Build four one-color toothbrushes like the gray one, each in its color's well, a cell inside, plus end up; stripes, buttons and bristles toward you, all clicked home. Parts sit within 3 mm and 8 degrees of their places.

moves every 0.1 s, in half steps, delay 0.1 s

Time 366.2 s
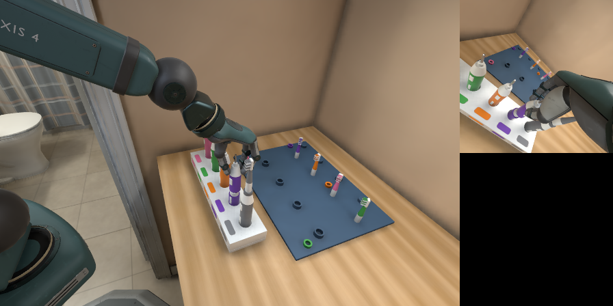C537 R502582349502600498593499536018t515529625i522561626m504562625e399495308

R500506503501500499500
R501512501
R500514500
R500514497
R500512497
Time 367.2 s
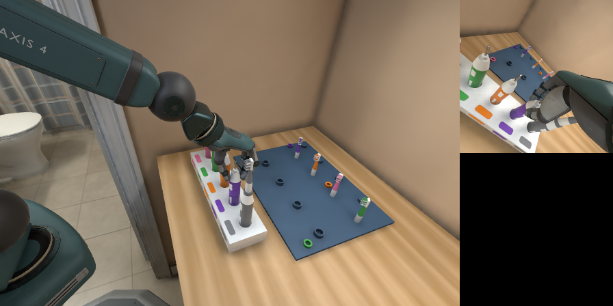C537 R502587348504600495591498541018t515529625i522561626m504562625e401495309

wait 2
R500500500
Rt501507498i499494498
R500506500t501514497i499490497m500497499
R500512500t502521494i499486495m500494498
R500516500t502522493i499485494m500494497
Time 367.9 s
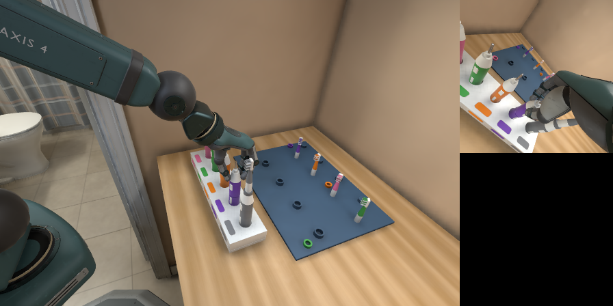C537 R502587348505600495591498542016t515530624i521561626m504562625e401495309

R499520499t503524491i499483493m501493497
R499524499t504526490i498481493m501492497
R499528499t503529488i498480492m501491496
R499532499
R499536499
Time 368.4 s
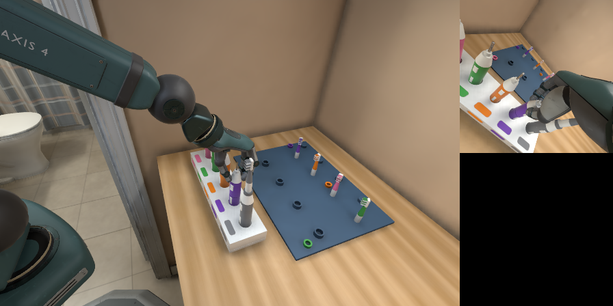C537 R502588348506600495591497542015t514531624i520560626m504562625e402495309

R499536499
hold
hold
R497524500t504522493i500484494m501493498
R497514500t503518495i500487496m501494499
R499504499t503514496i500490496m500495498
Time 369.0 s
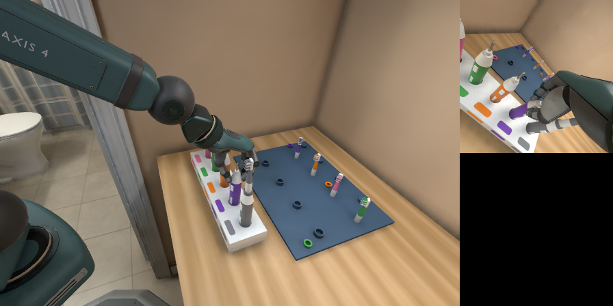C537 R502588348506600495591497542015t514531624i520560626m504562625e401495309

R499496499t502512497i500491497m500496499
R501496499507512504500t502510498i500493498m500497499
R503494497516524506500t501509498i500494498m501498499
R502496494519530506500t501508498
R502498494520530504500i500495498
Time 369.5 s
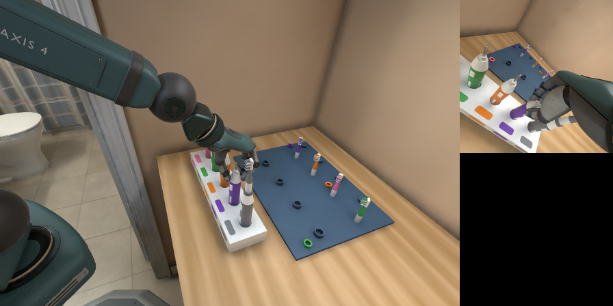C537 R502587348501600502595498531016t515530624i521560626m504562625e401495309

R501500496521530503500t501507498m500498499
R501500496521530503500
R500500494521530503500i499495499
R500500494521526500500i499496499m500499500
R500500497514516499500t501506499
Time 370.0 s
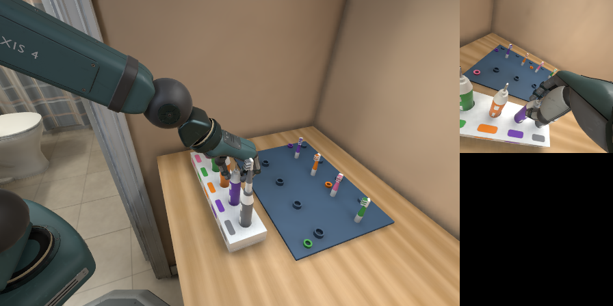C537 R503587348501598522600498503017t515530624i521560626m504562625e399495308

hold
R500500500
hold
Rt501505499i500497499
Rt500502500i500499500m500499500
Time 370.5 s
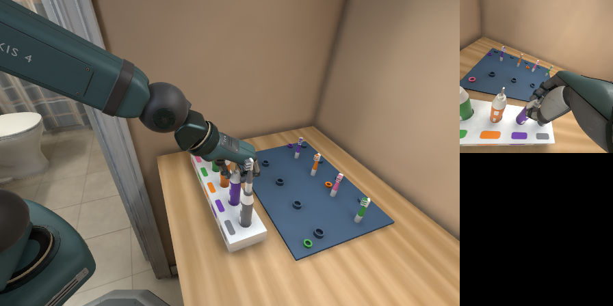C537 R503587348503597525600498498017t515530625i521560626m504563625e398495308

Rt500499500i500501500m500501500
Rt500497500i500503500m500503500
Rt500495500i500505500m500506500
Rt500492500i500510500m500508500
Rt501495500m500506500
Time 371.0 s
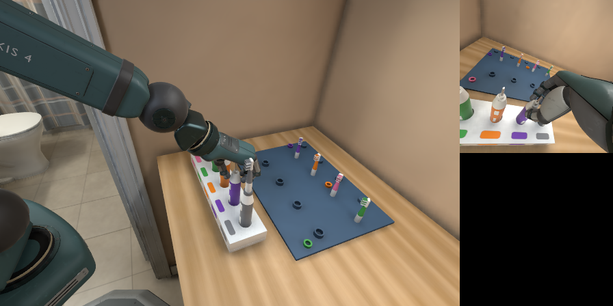C537 R503587348503597525600498498025t514525625i521564626m504567625e398495308

hold
Rt501500500
hold
R500498500
R500482500
R500464500
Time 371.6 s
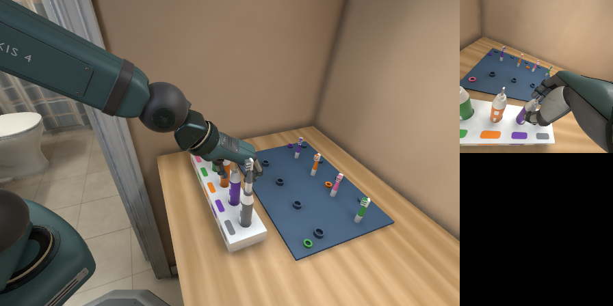C537 R503586348502597525600498498035t515522625i521572626m504571625e398495308

R500454500500500500500
R500456500
R500472500
hold
hold
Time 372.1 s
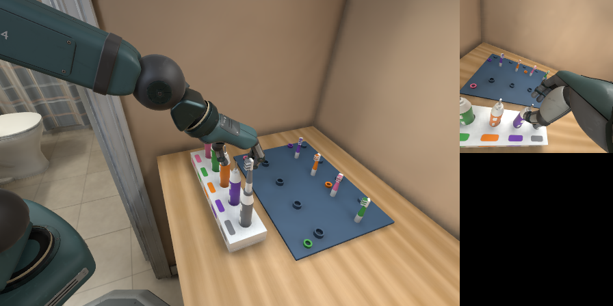C537 R502577348503597525600498498035t515522625i521572626m504572625e394495307

hold
Rt500499500i500502500m500499500
Rt500492501i499510502m500492496
Rt500480501i497522501m501476477
Rt500472499i495528498m502475462
Rt500474497i495523496m501484461
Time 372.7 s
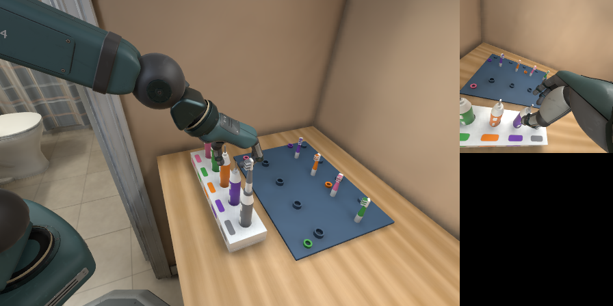C537 R503577348503597525600498498051t515504626i519593627m505549603e394495307

Rm501495476
Rm501498489
Rm501499494
Rm500500495
hold
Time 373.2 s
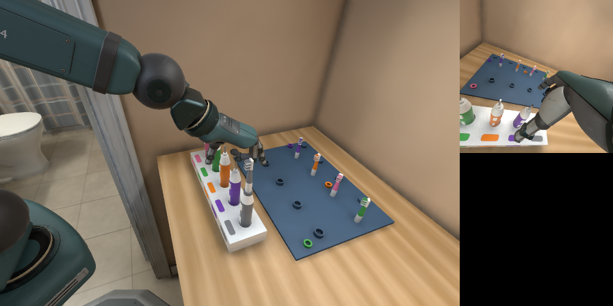C537 R503577348503597525600498498071t515488623i515605624m506543576e394495307

hold
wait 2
R517504517499496501500t500508502i500493502
R535508536496490502500t500516501i500482498
R553514558492482500500t500516498i500483497
R564518576490476499500t500512495i500487491
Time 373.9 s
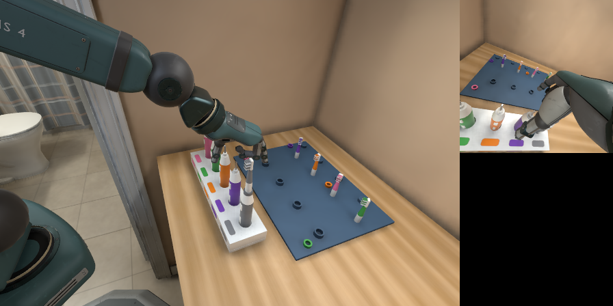C537 R507578353500597523600499504054t515499625i515592624m506544574e403495310

R562522590489470498500t500510488i501488484
R552526598487468497500t501510485i501489487
R531528600487466497500t501511487i501491492
R512532601487464497500t501512493i501491498
R492534602488464495500t501510498i501495500
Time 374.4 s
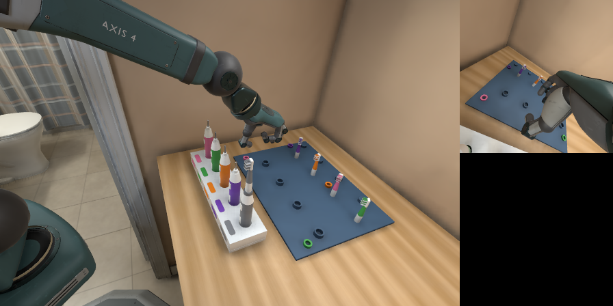C537 R520585377497599511595500532027t516517608i517574608m506544574e424500322

R476536599490464494500t500504499i500496500
R467544597491466495500
R466550590493470496500
R474550565496478496500t500501500i500499500
R484546536497488497500t500499500
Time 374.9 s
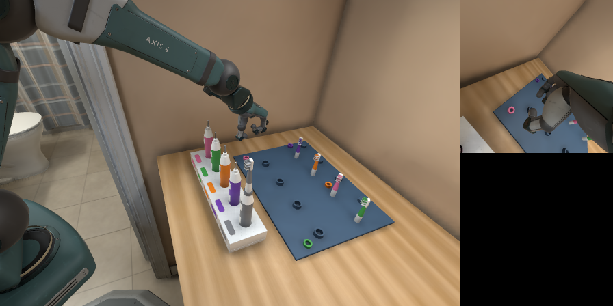C537 R514597400499600500580500560018t516523606i517569608m506544574e430505333

R491528516t500501500i500496499m500500498
Rt501500500i500499500m501500500
Rt500503499i500498499m500500499
Rt501502500i500502500m500500501
R500500500500500500500t500501500
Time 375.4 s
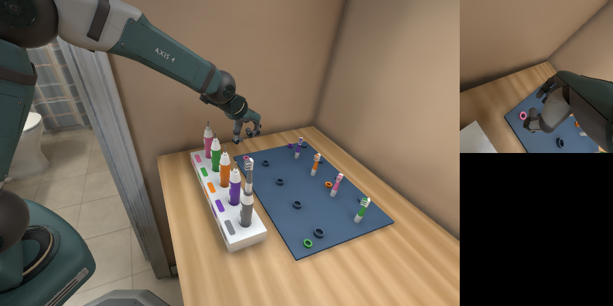C537 R512602403500600500578500562015t517525606i517566607m506544573e431506334

Rm500500501
hold
hold
R500514500
R500530500
R500544500
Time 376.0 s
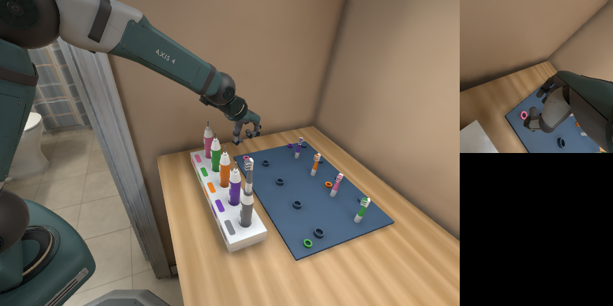C537 R512605403500600500578500562015t517526606i517568607m506544574e432507335

R500552500
R501552499
R501546499
R500534500
R500524500
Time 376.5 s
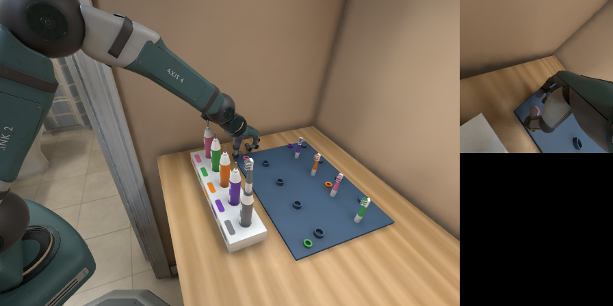C537 R512617403500600500578500562015t517526606i517568607m506544574e437511339

R508512500500502500500
R517504496
R521500497500502500500
R521500497501502499500
R521500497500504500500
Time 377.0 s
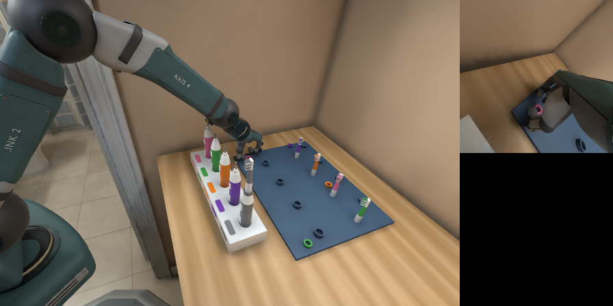C537 R516619403500600500579500561015t517526606i517568607m506544574e440513340

R522500496
R522500496500502500500
R520500496501502499500
R507498498
R497496500500500500500
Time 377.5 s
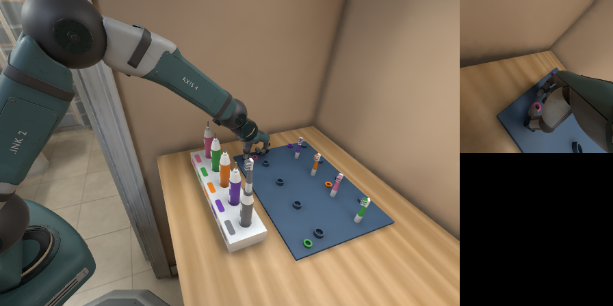C537 R521619402500600500581500559015t517526606i517568607m506544574e442514340

R496482499
R498462496
R501438490500502500500
R501426484
R501434484500502500500
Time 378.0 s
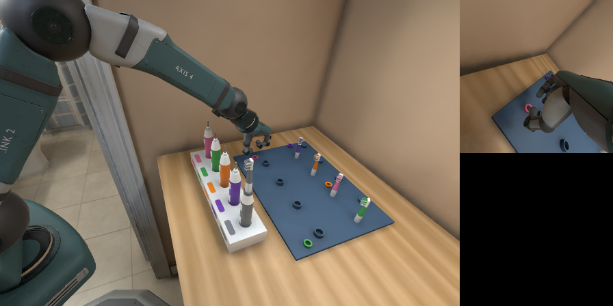C537 R521607400500600500581500558015t517526606i517568607m506544574e437510336

R501452487500502500500
R502474491
hold
hold
hold
R500508506
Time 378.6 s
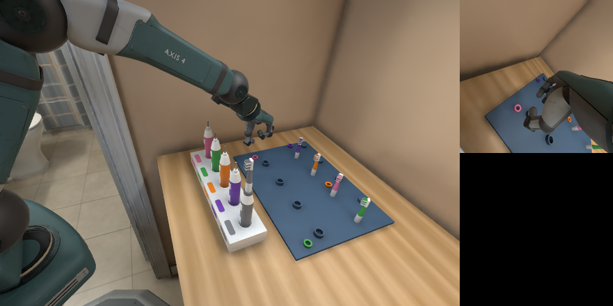C537 R521600399500600500582500558015t517526606i517568607m506544574e435508334

R501516511
R501526511
R499532504
R500542500
R500552500
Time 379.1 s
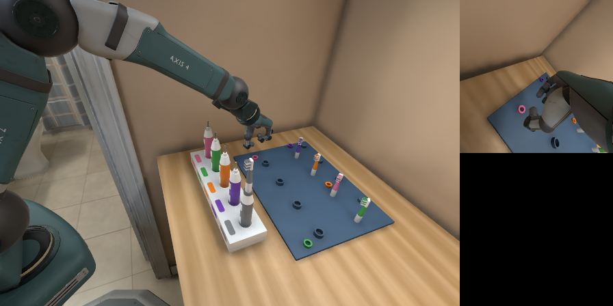C537 R521606400500600500582500558015t517526606i517568607m506544574e438510336

R500554500
R500546500
R500534500
R500524500
R500512500
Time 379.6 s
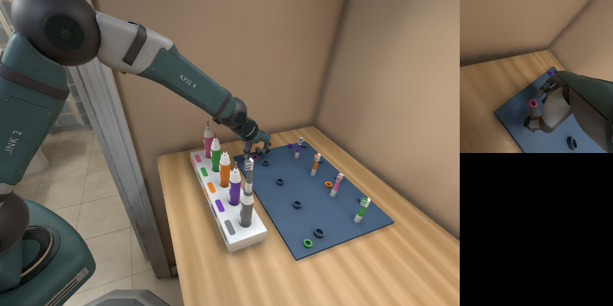C537 R521618400500600500582500558015t517526606i517568607m506544574e442514339

hold
hold
R500500500t500505500i500496500
hold
Ri500496500
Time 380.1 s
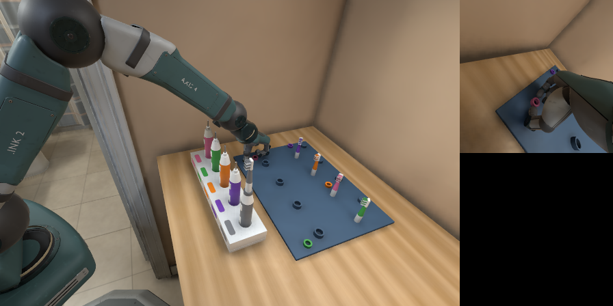C537 R521619400500600500582500558011t517529606i517566607m506544574e442514339

Ri500495500
hold
Rt500497500i500495500
Rt500498500i500499500
Rt500502499i500499499m500500498
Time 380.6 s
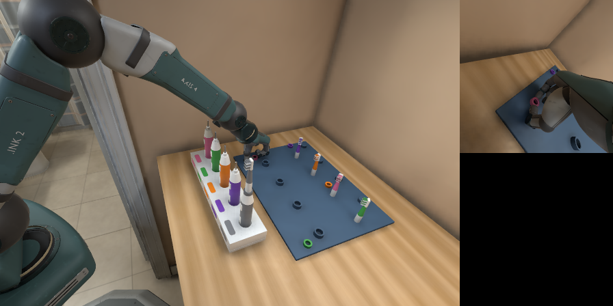C537 R521619400500600500582500558009t517528606i518561608m506544574e442514339

Ri500499499m500500497
Ri500498499m500500497
R500496500m500500497
R500490500t501501500m500500497
R497480500
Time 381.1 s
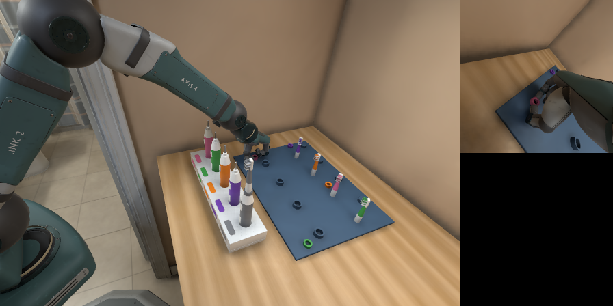C537 R521618400500600500582500558006t517531606i518561607m506544570e442514339

R493470499500498500500
R480456496
R461440492500496500500
R444428491i500497499m500500499
R437424490499494501500t499501499
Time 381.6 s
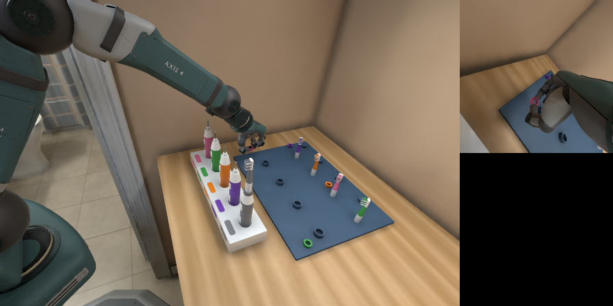C537 R513605399501600501580499560006t518531606i518561607m506544568e432506333

R434424490499494501500t500502499i501496499m500500499
R433424488499494501500m500500498
R431422490499494501500t500503499m500501498
R431422490500492500500m500501498
R434428490500492500500i500496498
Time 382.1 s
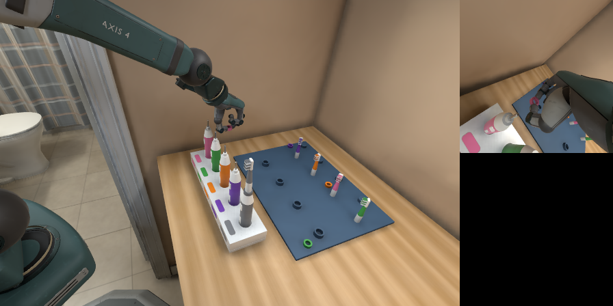C537 R495584395501600500576499565006t518532606i518561608m506544566e413497321

R439440491499494501500
R452464494499494501500
R464496498499496501500
R480510498
R492508500
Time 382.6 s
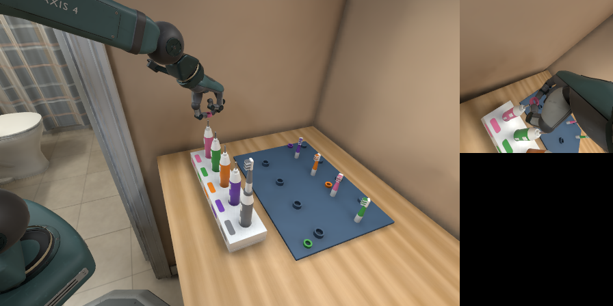C537 R484577393500600500573500568006t518532606i518561608m506545565e404496313

R499502501
hold
R500500500500500500500
R500502500
R503504500499498499500
R503508500
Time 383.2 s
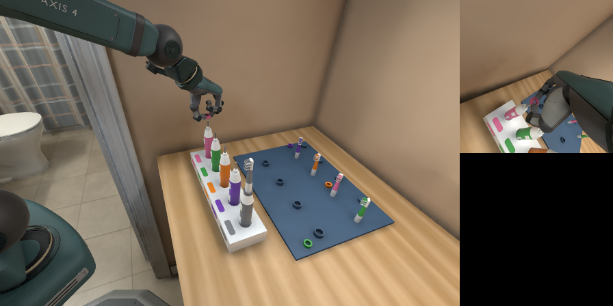C537 R484577393500600500573500569006t518532606i518561608m506545565e404496314

R501510499
R500510500
R500510500
R500514500
R500518500
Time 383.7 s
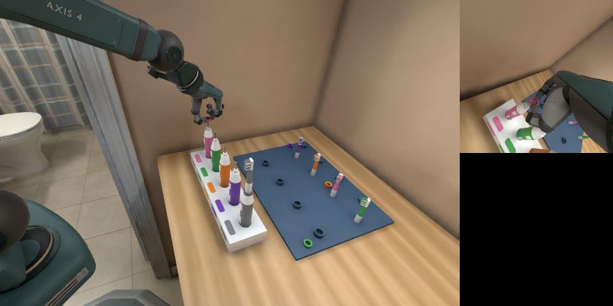C537 R484580393501600499573500569006t518532606i518561608m506545565e405496315

R500522500
R500526500
R500524500
R500518500
R500508500
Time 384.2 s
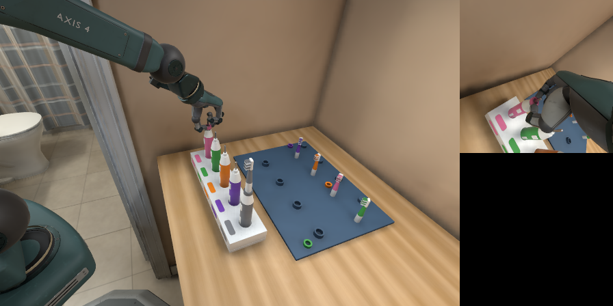C537 R484586393500600499573500569006t518532606i518561608m506545565e407496316

hold
hold
Rt500501499i501498499
Rt500500499i500499500
Rt500498500i500502500
Rt500495501i499504500
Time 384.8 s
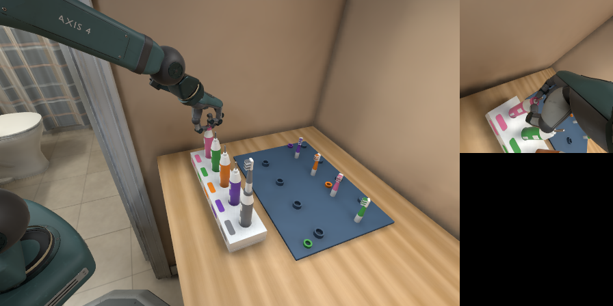C537 R484587393501600499573500569006t518532606i518561608m506545565e407496316

Rt499492502i499507500m500499502
Rt499494500m500499505
Rt500498500m500500506
Rm500500506
R501488499t500501500
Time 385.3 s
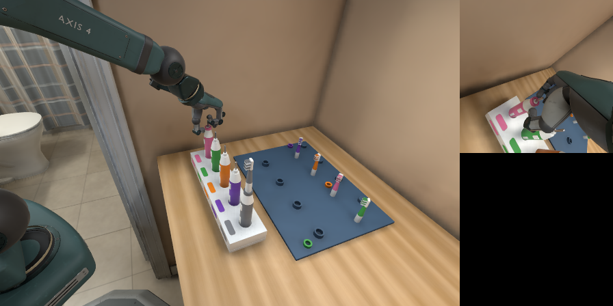C537 R484587393501600499573500569017t517525607i517568608m506544571e407496316

R505466497m500500503
R526450489500506500500i500499500
R555446474500514500500
R581456460500520500500
R595472451500522500500
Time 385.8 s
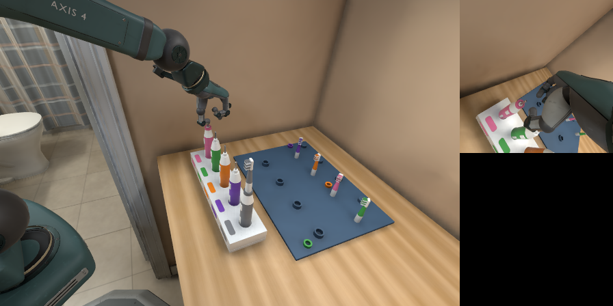C537 R492576389501600500577500564016t517525607i517568608m506544574e408496316

R597488442501524501500
R594500431501526501500
R586512418501526499500
R577520411501526499500
R568526405500526500500
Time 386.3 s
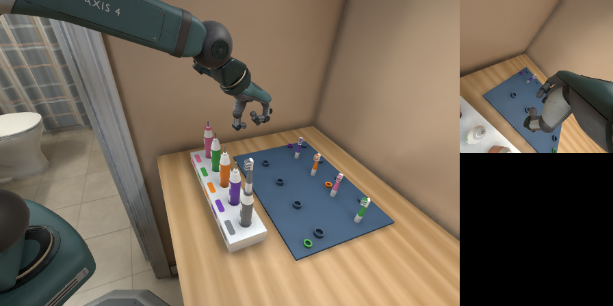C537 R514575375499600501589500546016t517525607i517568608m506544574e416498318

R564532401500526500500
R557536400501524499500
R551538398501524499500
R548540395501524499500
R546542397500524500500
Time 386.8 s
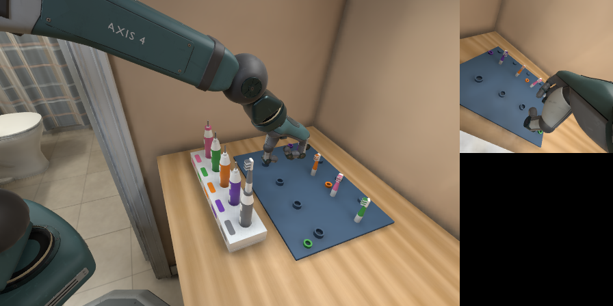C537 R532584348499600503598500522016t517525607i517568608m506544574e426500315

R547544400500522500500
R544548403500522500500
R534550420501518499500
R521550449501510499500
R510540474499504499500
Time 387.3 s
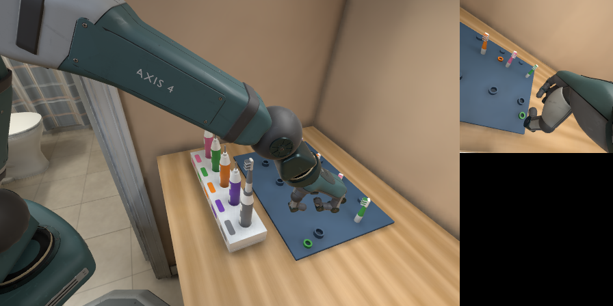C537 R543597325500600504600500503016t517525607i517568608m506544574e437505312

R502520489
hold
R499498499500500500500
hold
R501508499
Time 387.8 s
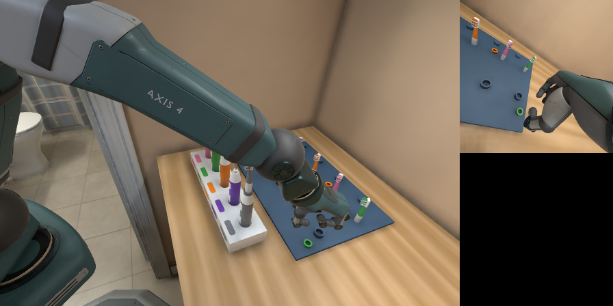C537 R544600323500600504600500502016t517525607i517568608m506544574e438505311

R500522500
R500540500
R500552500
R499556499
R499554499
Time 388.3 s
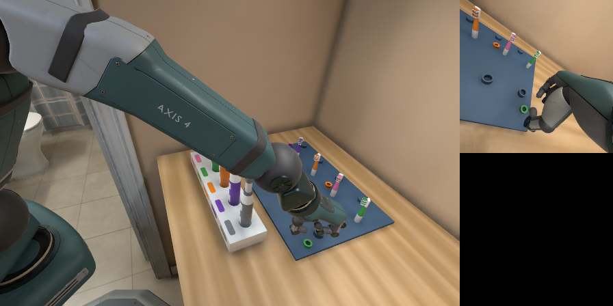C537 R544610323500600504600500502016t517525607i517568608m506544574e443508312

R499544499
R499534499
R499518499
R500508500
hold
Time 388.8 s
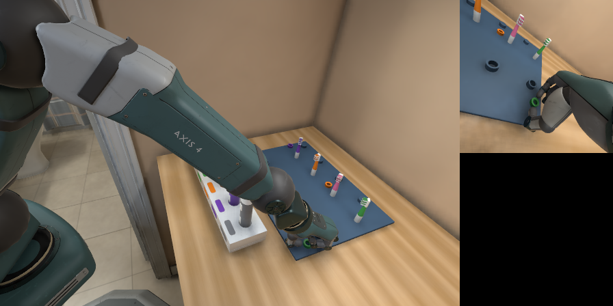C537 R544619323500600504600500502016t517525607i517568608m506544574e447511312

hold
Rt501505500i501495500
hold
Ri501494500
Rt500502500i500495500
